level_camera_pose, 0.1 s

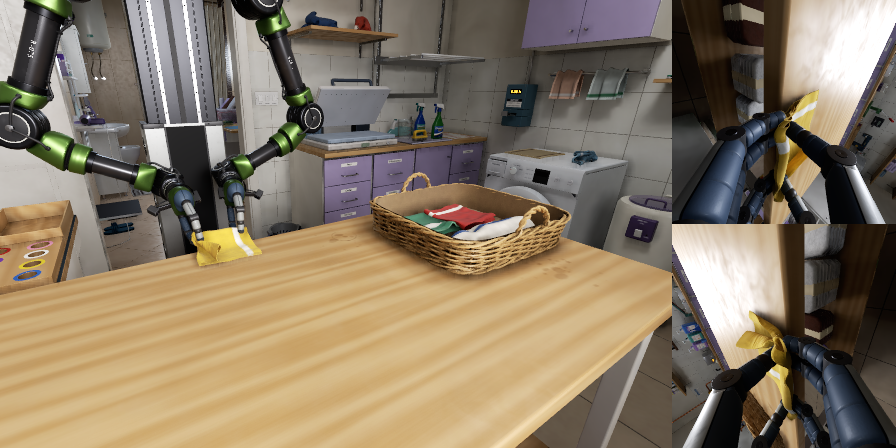R -350 355 815, 50 67 -55, -35 73 58, 0, tips 0 -8 146, 12 6 147, -12 8 148. L -259 355 871, 26 68 -69, 36 -73 -58, 0, tips 0 8 146, 12 -7 148, -12 -7 148. Base. Camera 1263, 0 36 93, 100 0 0
R413589454550567445465573558000t500500500i500500500m500500500 L435589468526568431536427442000t500500500i500500500m500500500 B500500500

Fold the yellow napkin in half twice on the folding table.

R413585453t500518491i500487494m500484493 L436585467526567431536427442000t500481491i500516493m500515493
